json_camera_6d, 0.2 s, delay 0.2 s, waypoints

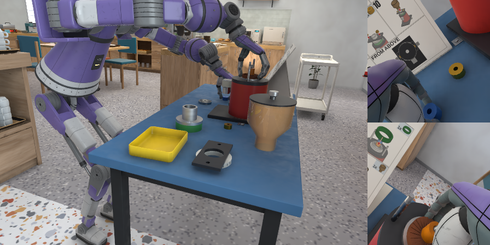R 246 -178 947, -4 94 34, 93 16 -33, 56, tips 15 11 125, 21 80 126, 4 83 125, -13 80 122. L 196 -122 1218, -4 94 35, -93 -16 33, 13, tips 15 -28 124, 15 -67 125, 7 -45 63, -10 -42 56. Base. Camera 1057, 4 -94 -34
{"right": {"position": [0.246, -0.178, 0.947], "rotation": [0.364, -0.307, 0.879, 0.930, 0.161, -0.330], "gripper": 0.056, "thumb": [0.015, 0.011, 0.125], "index": [0.021, 0.080, 0.126], "middle": [0.004, 0.083, 0.125], "ring": [-0.013, 0.080, 0.122]}, "left": {"position": [0.196, -0.122, 1.218], "rotation": [-0.363, 0.308, -0.880, -0.931, -0.164, 0.326], "gripper": 0.013, "thumb": [0.015, -0.028, 0.124], "index": [0.015, -0.067, 0.125], "middle": [0.007, -0.045, 0.063], "ring": [-0.010, -0.042, 0.056]}, "base": [0.000, 0.000, 0.000]}

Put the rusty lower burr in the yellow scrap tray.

{"right": {"position": [0.246, -0.179, 0.946], "rotation": [0.362, -0.306, 0.880, 0.931, 0.160, -0.327], "gripper": 0.038, "thumb": [0.016, 0.031, 0.122], "index": [0.021, 0.069, 0.125], "middle": [0.004, 0.075, 0.124], "ring": [-0.013, 0.077, 0.122]}, "left": {"position": [0.179, -0.154, 1.195], "rotation": [-0.370, 0.304, -0.878, -0.928, -0.165, 0.334], "gripper": 0.040, "thumb": [0.015, -0.007, 0.124], "index": [0.015, -0.088, 0.125], "middle": [0.007, -0.044, 0.069], "ring": [-0.010, -0.040, 0.062]}, "base": [0.000, 0.000, 0.000]}
